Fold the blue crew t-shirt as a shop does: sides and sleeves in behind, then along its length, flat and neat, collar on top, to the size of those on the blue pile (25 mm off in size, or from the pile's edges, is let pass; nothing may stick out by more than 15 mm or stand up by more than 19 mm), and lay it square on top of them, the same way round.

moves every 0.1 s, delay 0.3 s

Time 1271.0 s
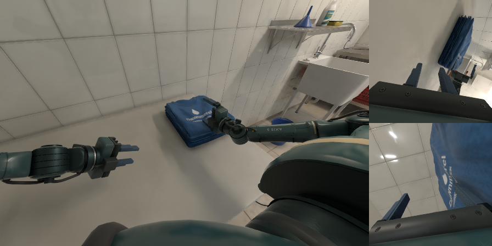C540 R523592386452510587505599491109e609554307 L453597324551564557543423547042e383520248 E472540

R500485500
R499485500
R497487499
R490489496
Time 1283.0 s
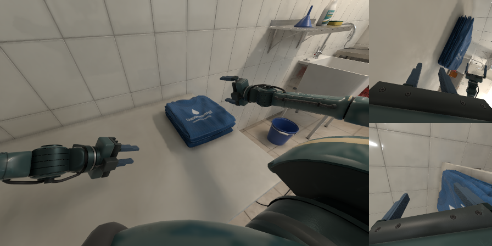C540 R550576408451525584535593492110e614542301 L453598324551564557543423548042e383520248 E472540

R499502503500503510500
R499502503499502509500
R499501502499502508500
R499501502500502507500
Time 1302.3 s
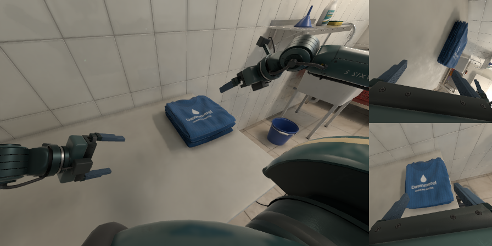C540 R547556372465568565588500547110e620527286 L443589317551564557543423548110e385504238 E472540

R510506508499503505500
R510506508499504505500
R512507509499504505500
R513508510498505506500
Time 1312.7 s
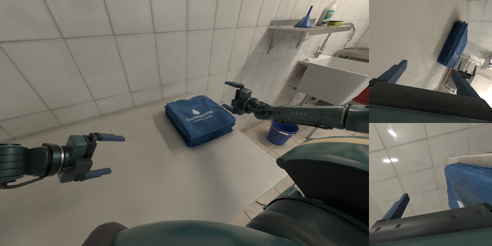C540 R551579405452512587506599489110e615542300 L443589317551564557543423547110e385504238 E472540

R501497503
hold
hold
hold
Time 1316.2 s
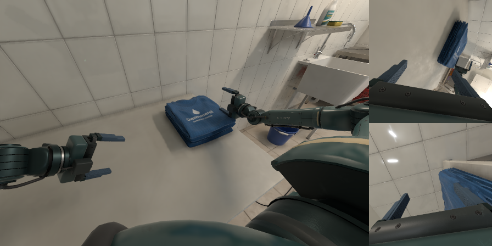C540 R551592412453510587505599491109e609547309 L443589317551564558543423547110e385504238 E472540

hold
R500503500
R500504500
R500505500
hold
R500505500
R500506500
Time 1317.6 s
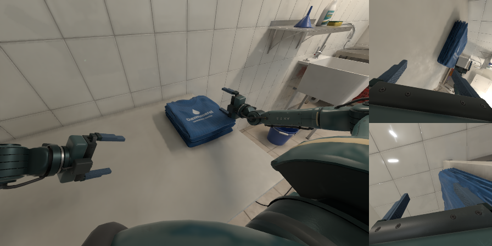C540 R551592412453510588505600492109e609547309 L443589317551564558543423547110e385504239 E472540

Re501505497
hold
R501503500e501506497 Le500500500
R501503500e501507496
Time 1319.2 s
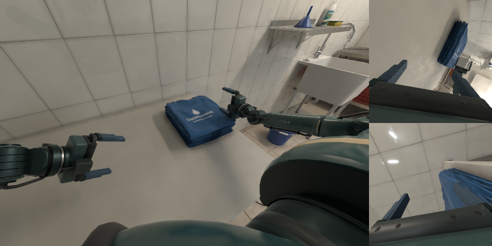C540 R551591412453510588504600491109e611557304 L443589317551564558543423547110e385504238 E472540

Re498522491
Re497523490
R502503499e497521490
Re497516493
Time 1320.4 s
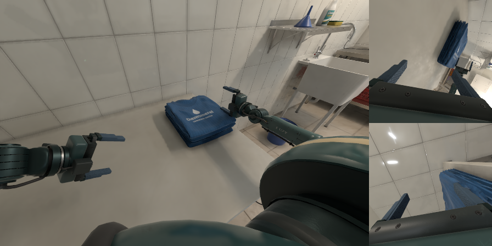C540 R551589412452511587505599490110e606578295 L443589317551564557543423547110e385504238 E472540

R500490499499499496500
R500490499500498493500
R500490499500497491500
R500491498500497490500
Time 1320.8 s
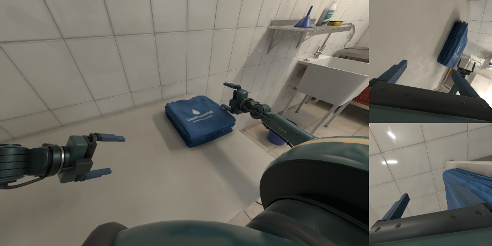C540 R551584412453514587508599488110e605580295 L443589317551564557543423547110e385504238 E472540

R500491496500497490500
R501491495500497489500
R501490495500497489500
R501490495500497489500
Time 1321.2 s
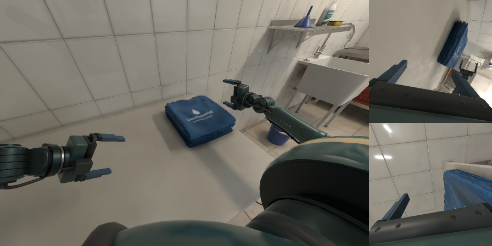C540 R551580411451520585522597489110e609574296 L443589317551564557543423547110e385504238 E472540

R502491494500497488500
R502492493501496488500e508481499
R502492493500496488500
R502492493500497488500
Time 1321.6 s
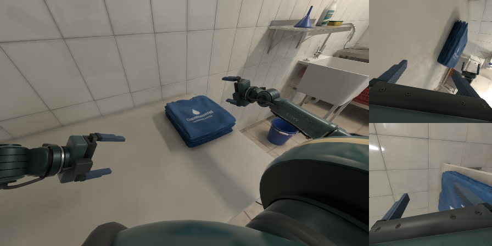C540 R551576409452529583538592491110e612567296 L443589317551564557543423547110e385504238 E472540

R503492492500497488500
R503494492500496488500
R502494493500496487500
R502494494500496487500
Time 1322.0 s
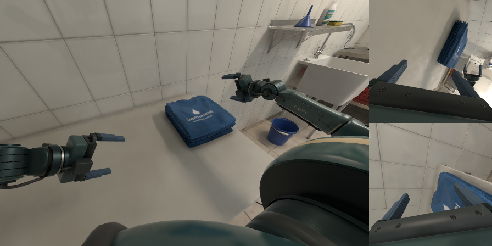C540 R552572405453537580555583494110e614561296 L443589317551564557543423548110e385504238 E472540

R502494494500496488500
R501495494500495488500
R500496494501493488500
R500496494501492488500
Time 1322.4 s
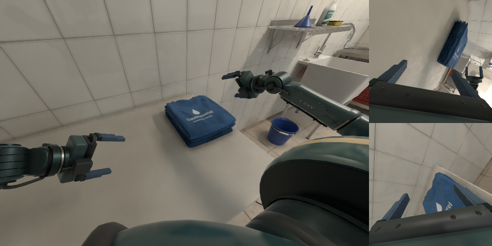C540 R553569402457546578570571498110e615558296 L443589317551564557543423547110e385504238 E472540

R499496494500492488500
R498496493500492488500
R499496493500492489500
R499497494500492489500
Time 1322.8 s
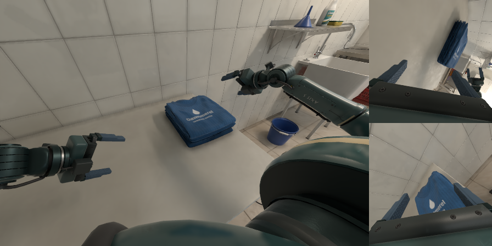C540 R553567400458553574582557507110e615555297 L443589317551564557543423547110e385504238 E472540

R498497494500492489500
R497497494501492489500
R497497494501492490500
R497498494500493490500
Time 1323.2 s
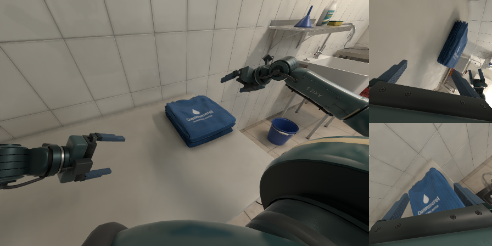C540 R553566397459560568589542517110e615552298 L443589317551564557543423547110e385504238 E472540

R497498495500493490500
R497498495500493491500
R498498495500494491500
R497498495500494492500
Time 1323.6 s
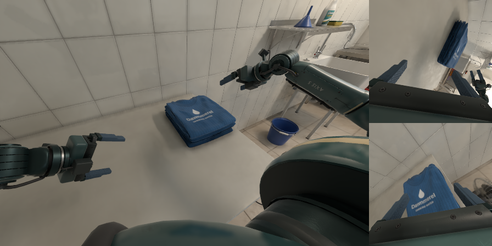C540 R551565394461566564592527528110e615548299 L443589317551564557543423547110e385504238 E472540

R497499495500494492500
R498500496500494493500
R498500496500495493500
R498500497500496494500
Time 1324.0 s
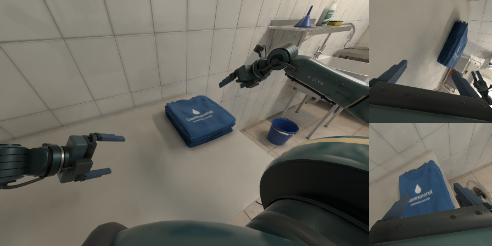C540 R550564392464571561592515537110e614545301 L443589317551564557543423547110e385504238 E472540

R498500497500496494500
R499500497500496495500
R498500497500497496500
R499500498500498497500
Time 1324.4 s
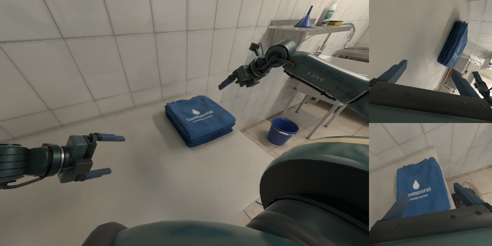C540 R549564390467574558590505544110e614542302 L443589317551564557543423547110e385504238 E472540

hold
R500500500
hold
hold
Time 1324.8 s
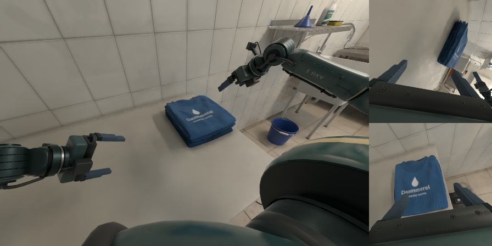C540 R549564389469576557588500548110e613541302 L443589317551564557543423547110e385504238 E472540

hold
hold
hold
hold
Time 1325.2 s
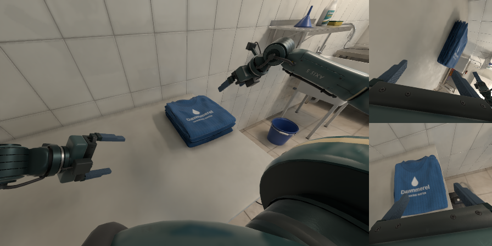C540 R549564389469576557588500548110e613541302 L443589317551564557543423547110e385504238 E472540

hold
hold
hold
hold
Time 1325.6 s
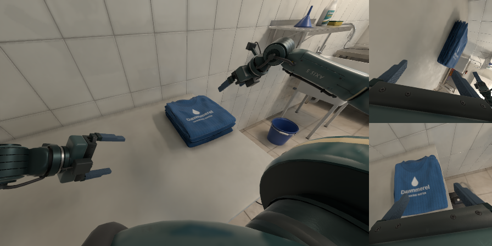C540 R549564389469576557588500548110e613541302 L443589317551564557543423547110e385504238 E472540

done
